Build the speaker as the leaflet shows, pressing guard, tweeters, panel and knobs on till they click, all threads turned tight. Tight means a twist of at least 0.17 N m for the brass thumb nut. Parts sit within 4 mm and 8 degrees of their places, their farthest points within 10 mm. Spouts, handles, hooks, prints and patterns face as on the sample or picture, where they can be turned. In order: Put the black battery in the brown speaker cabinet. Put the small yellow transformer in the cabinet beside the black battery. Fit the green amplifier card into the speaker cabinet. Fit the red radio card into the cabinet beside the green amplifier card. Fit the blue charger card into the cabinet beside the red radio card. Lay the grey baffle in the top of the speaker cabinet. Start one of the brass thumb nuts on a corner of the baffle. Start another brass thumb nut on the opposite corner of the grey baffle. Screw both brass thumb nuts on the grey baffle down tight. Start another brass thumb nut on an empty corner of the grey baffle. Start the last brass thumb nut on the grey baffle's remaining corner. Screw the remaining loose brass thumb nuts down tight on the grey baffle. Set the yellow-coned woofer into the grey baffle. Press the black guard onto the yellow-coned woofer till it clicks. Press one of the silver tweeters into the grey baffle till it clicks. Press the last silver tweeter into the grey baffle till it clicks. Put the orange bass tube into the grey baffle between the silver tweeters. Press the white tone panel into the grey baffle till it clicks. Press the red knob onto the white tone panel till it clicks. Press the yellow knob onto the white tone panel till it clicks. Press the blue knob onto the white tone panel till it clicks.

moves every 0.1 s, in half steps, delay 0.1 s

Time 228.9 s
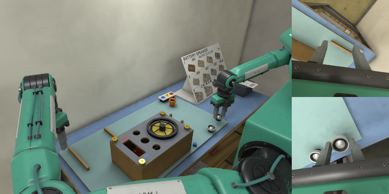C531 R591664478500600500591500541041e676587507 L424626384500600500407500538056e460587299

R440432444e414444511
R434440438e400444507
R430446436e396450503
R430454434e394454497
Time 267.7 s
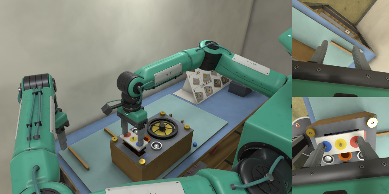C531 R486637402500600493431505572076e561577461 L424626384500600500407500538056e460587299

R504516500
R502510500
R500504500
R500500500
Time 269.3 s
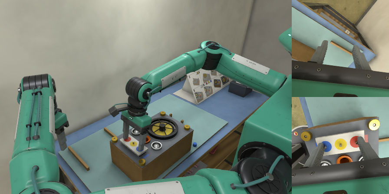C531 R486643402488598487430501572076e565579468 L424627384500600500407500538056e460587299

hold
hold
R504498500
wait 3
R504504500
R504514500
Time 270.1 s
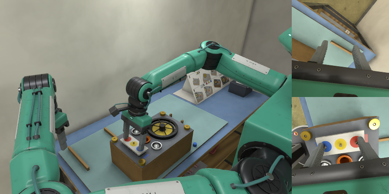C531 R487643402488598487430501572076e565580468 L424626384500600500407500538056e460587299

R502520500
R502520500
R502524498
R502534498500500500500
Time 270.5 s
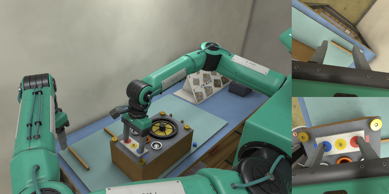C531 R486645402487598487431500572076e565581469 L424626384499600500407500538056e460587299

R502542498
R502546498
R502534498
R502522500
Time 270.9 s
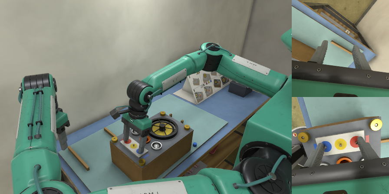C531 R486645402487598487431500572076e565581469 L424626384499600500407500538056e460587299

R504508500
R504496500
R504494500
R504492500
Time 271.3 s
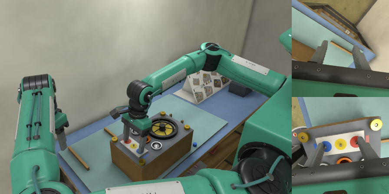C531 R486645402487598487431500572076e565581469 L423627384500600500407500538056e460587299

hold
hold
R504494500500500498510
R504494500500500498509
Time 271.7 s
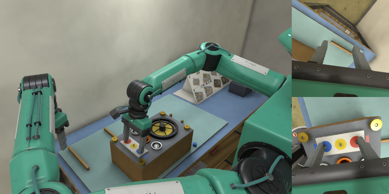C531 R486645402487598487431500572086e565581469 L424626384500600500407500538056e460587299

hold
hold
R504496500
R504484500
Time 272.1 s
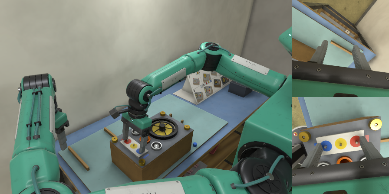C531 R487645402488598487431501572085e565581469 L424626384500600500407500538056e460587299

R504470504
R512464518502502500500
R520464536504506498500
R534468562504506496500
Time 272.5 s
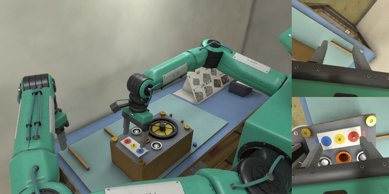C531 R488638406488599489432500573085e568577471 L424626384500600500407500538056e460587299

R543472584504506494460
R547480596504506494460
R547486598504504496464
R549490596504504496500e560494552
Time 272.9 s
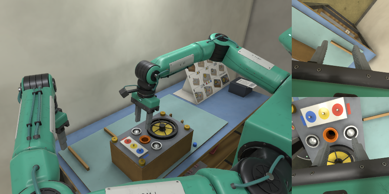C531 R497634425491599492435500576036e579574482 L424626384500600500407500538056e460587299

R549494596502504496500e562496550
R547498596502504496500
R547504594502504496500
R547510594504504498500
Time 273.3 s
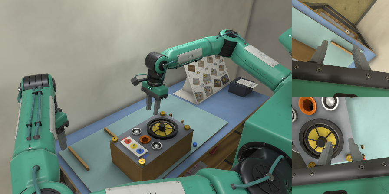C531 R507634446494600494437501578036e593574493 L424626384500600500407500538056e460587299

R547516594504504498500
R547522594504504496500
R547530592502504496500
R543538586502504496500e550520528
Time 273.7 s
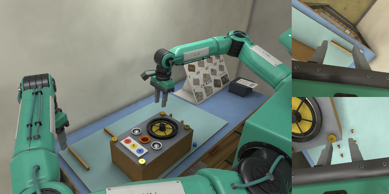C531 R517639466495600496439500580036e607578502 L424626384500600500407500538056e460587299

R543550584504504496500
R537562576504504496500
R534574564502506496500
R526584550502506496500
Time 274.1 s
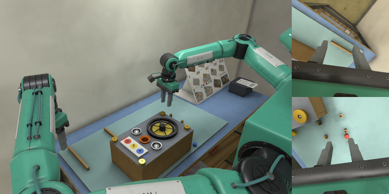C531 R524652482498600498442501582036e615584506 L424626384500600500407500538056e460587299

R520586534504504498500
R512570516502502498500
R506546506502502498500
R502522502
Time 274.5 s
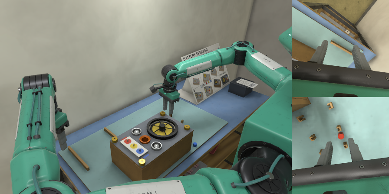C531 R527667487500600499444501583036e616592508 L424626384500600500407500538056e460587299

hold
hold
hold
R502516500e494502498
R502534500
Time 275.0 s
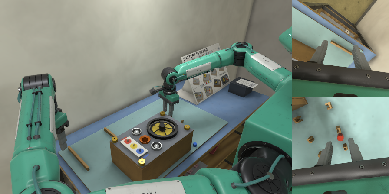C531 R527668487500600500444500583036e615592508 L424626384500600500407500538056e460587299

R502542498
R502540498
R504526500
R502508500
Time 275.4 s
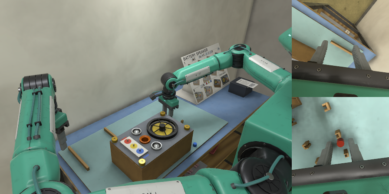C531 R527677487501600500444501583036e614596508 L424626384500600500407500538056e460587299

hold
R502498498500500502464
hold
hold
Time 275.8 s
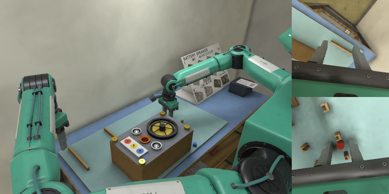C531 R527677487500600500444500583018e614596508 L424626384500600500407500538056e460587299

hold
R502496500
R502480500
R502458500
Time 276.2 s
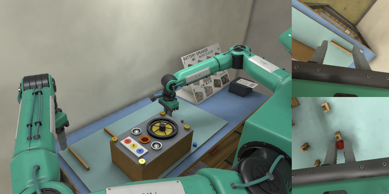C531 R527676487500600500444500583016e615595508 L424627384500600500407500538056e460587299

R502428498
R500404492
R490394478
R480400464
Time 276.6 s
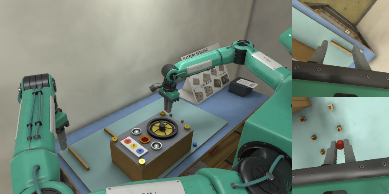C531 R526658485499600500444500583016e616587507 L424626384500600500407500538056e460587299

R470412446e458454476
R462426430e446456470
R455440418
R451454414
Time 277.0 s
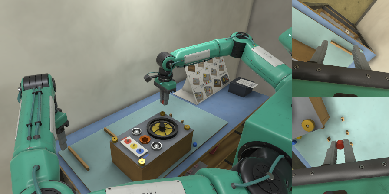C531 R517642471500600500444500583016e606577501 L424626384500600500407500538056e460587299

R449468410
R449476406
R449482406
R447488406
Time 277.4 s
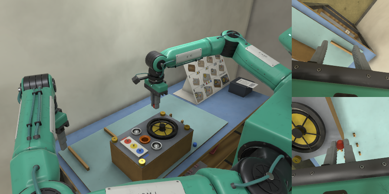C531 R506636451500600500445500583016e590574491 L424627384500600500407500538056e460587299

R447496404e424494435
R447500404
R447502402
R447506404
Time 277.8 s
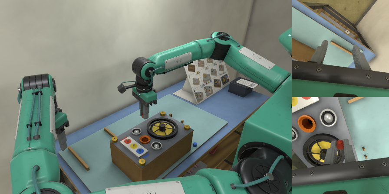C531 R493636430500600500444500583016e574574477 L424626384500600500407500538056e460587299

R449510408
R451512410
R460510428
R476506454
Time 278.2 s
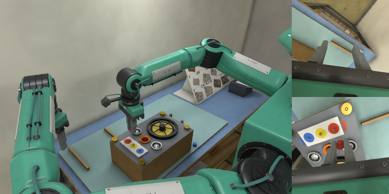C531 R483639412500600500444500583016e562576462 L424627384500600500407500538056e460587299

R490502480
hold
hold
hold
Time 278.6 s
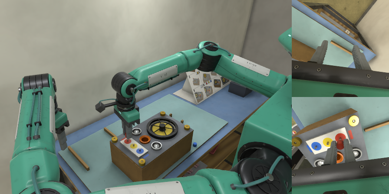C531 R481639409500600500444500583016e560577459 L424626384500600500407500538056e460587299

R504506500
R504514500500500498500
R504518500
R502518500
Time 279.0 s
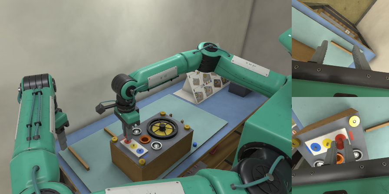C531 R481642409501600500444501583016e560579459 L424626384500600500407500538056e460587299

R502516500
R504512500
R504506500
hold
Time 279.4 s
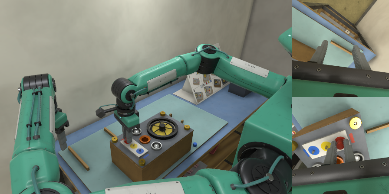C531 R481645409501600500444501583016e560580459 L424627384500600500407500538056e460587299

hold
hold
R504506500
R504516500
R504524500
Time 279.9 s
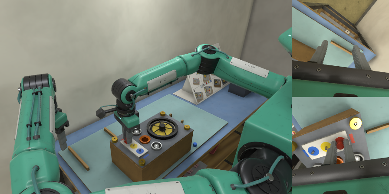C531 R481645409500600500445500583016e560580459 L424626384500600500407500538056e460587299

R504534500
R504544500
R504548500
R504536500
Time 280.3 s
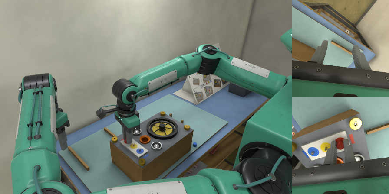C531 R481646409499600500445500583016e559581459 L424626384499600500407499538056e460587299

R504524500
R504510500
R504498500
R504496500
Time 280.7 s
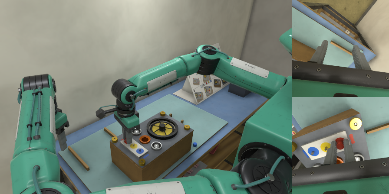C531 R481646409501600500444501583016e559581459 L423627384500600500407500538056e460587300

hold
hold
hold
R504494500
R504492500
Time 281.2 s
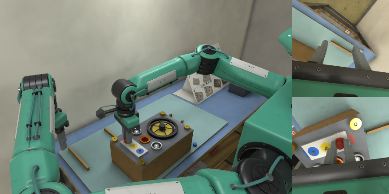C531 R481646409501600500444501583016e559581459 L424627384500600500407500538056e460587299

hold
hold
R504492500500500500510
hold
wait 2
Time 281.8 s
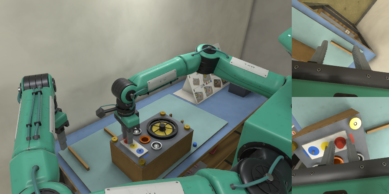C531 R481645409500600500445500583026e560580459 L424626384500600500407500538056e460587299

R502492500
R504474500
R512462502498500504500
R524460508494500510500
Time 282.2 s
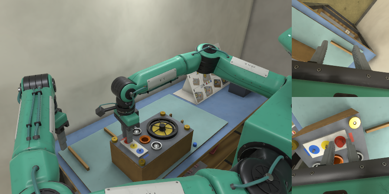C531 R481641409500600499444501583026e561578460 L424627384500600500407500538056e460587299

R546468522492500514500
R572476536490500514500e565480584
R592486545490500514504e581484595
R602492549490500512500
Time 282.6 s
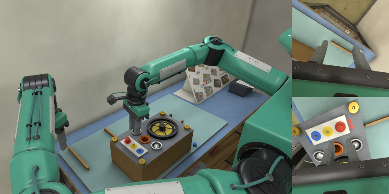C531 R492635415491599494444500583027e575573477 L424626384500600500407500538056e460587299

R602498547492500510500
R602500549492500510500
R602502549492500510500
R604506549492500510500
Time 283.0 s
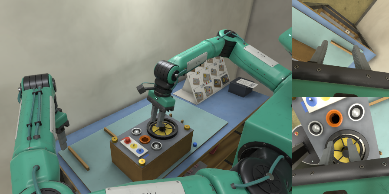C531 R513635425482598488444500583030e596574495 L424626384500600500407500538056e460587299

R602510549494500510500e614516561
R602512547492500512500
R594516545490498512500
R588524541490498514500
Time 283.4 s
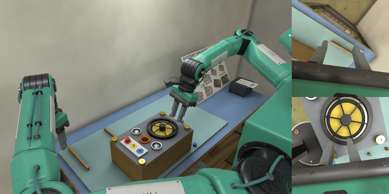C531 R534637435473595482444500583030e623579507 L424626384500600500407500538056e460587299

R564528530492500514500
R534528514494500508500
R510522504496500504500
R502510500
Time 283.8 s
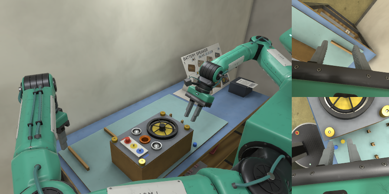C531 R545643440465591476444500583030e637587511 L424626384500600500407500538056e460587299

hold
hold
R502512500
R500528500e494510502
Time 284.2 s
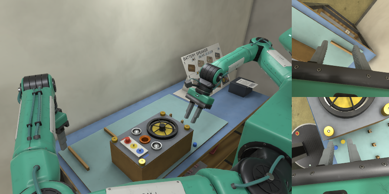C531 R545644440465591476444500583030e637588511 L424626384500600500407500538056e460587299

R502542498e492518502
R502550498e490528502
R504556500e492530502
R502558500
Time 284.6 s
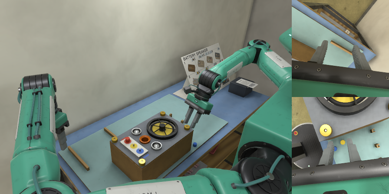C531 R545654440465591476444500583030e636592512 L424627384500600500407500538056e460587299

R502558500
R502556500
R504556500
R504554500
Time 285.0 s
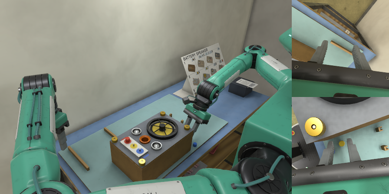C531 R545666440465591476444500583030e634600512 L424626384500600500407500538056e460587299

R502546500
R502534500e492514500
R502520500e496506500
R502506500
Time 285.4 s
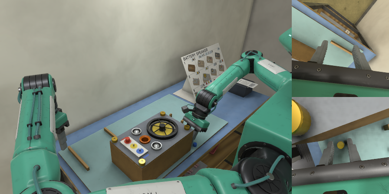C531 R545676440465591476444500583030e633604512 L424626384500600500407500538056e460587299

hold
R502498500500500500470
hold
hold
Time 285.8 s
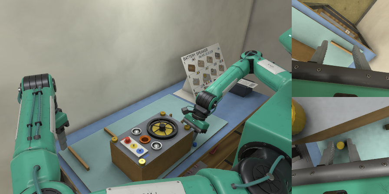C531 R545676440465591476444501583016e633604512 L424626384500600500407500538056e460587299

hold
R504496500
R504480500
R502458500
R502428500
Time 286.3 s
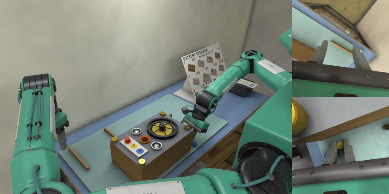C531 R545673440465591476444500583016e634602512 L424626384500600500407500538056e460587299

R502406498e508446498
R502392498e510436496
R502390500
R502402500
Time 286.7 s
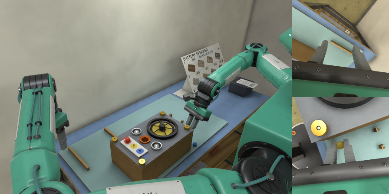C531 R545653440465591476444500583016e636590512 L424627384500600500407500538056e460587299

R496418496500502500500
R476444482500508500500
R452466468500516500500e432464484
R428482454500524500500e404464475
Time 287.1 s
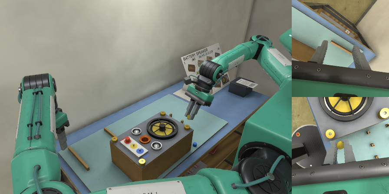C531 R542638438465591478448500585016e630582509 L424626384500600500407500538056e460587299

R414488445500530502500e386466463
R410494439500532502500e380472455
R410496439500532502500e382478447
R410498441500532502500e388480439
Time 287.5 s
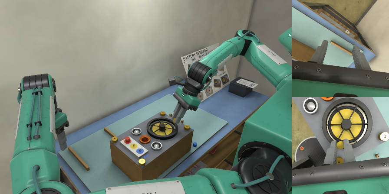C531 R523637426461591486467500594016e605575500 L424627384500600500407500538056e460587299

R410500441500532502500e394480433
R410502441500532502500
R412502441500532502500
R412502443500530502500
